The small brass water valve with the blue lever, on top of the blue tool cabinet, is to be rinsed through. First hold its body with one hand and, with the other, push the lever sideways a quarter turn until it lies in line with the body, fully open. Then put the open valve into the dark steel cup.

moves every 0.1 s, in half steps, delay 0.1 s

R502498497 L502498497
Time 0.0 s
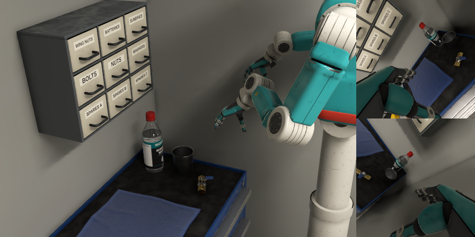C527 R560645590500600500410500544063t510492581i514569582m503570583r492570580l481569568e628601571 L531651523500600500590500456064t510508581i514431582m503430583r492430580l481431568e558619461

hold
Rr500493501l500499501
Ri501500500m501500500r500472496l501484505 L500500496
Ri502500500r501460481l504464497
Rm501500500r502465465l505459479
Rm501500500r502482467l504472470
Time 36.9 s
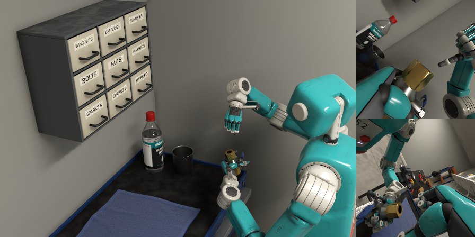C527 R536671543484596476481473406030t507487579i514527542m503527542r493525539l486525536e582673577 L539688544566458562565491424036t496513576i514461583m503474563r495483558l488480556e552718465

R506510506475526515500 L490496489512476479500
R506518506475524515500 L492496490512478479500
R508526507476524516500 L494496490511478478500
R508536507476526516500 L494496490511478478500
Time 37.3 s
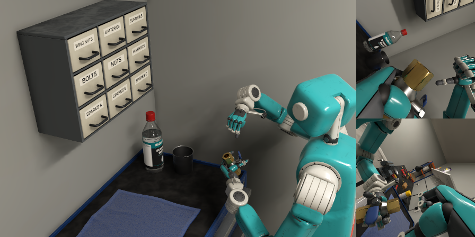C527 R537673545467587463468453417030t507487579i514528542m503527542r493525539l486525536e592681580 L536688543547443567575485435036t496513576i514461583m503474563r495483558l488480556e558721463

R506544506475526515500 L493496489511478481500
R506552506476526513500 L492496490511476481500
R506554506476524513500 L492496490511476478500
R507554504477524514500 L492496490511478478500
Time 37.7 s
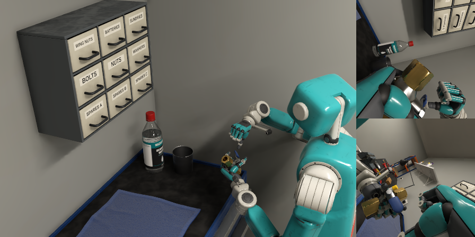C527 R537683547450575457460436434030t507487579i514528542m503527542r493525539l486525536e605690580 L533687541526432569582478447036t496513576i514461583m503474563r495483558l488480556e566723465

R505544503481520512500 L493496491510482483500
R503522499 L497498493
R501506498
R500500496500500500500 L499498497500500500500
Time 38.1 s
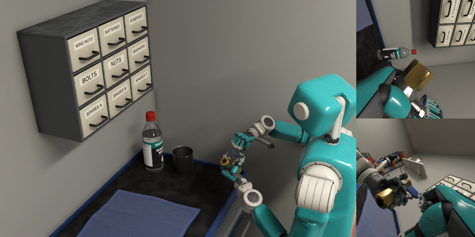C527 R538690548440567455458427446030t507487579i514528542m503527542r493525539l486525536e614697577 L532687540512427567585473454036t496513576i514461583m503474563r495483558l488480556e572723467

hold
hold
R509500496504510509500
R516504493506518517500
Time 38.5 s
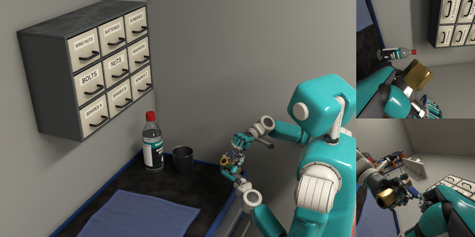C527 R538690548440566456459426447030t507487579i514528542m503527542r493525539l486525536e614697577 L532686540512427567585473454036t496513576i514461583m503474563r495483558l488480556e572723467

R518504490507520523500
R516504489509522524500 L502500497
R513506489509522524500
R510508492508520521500
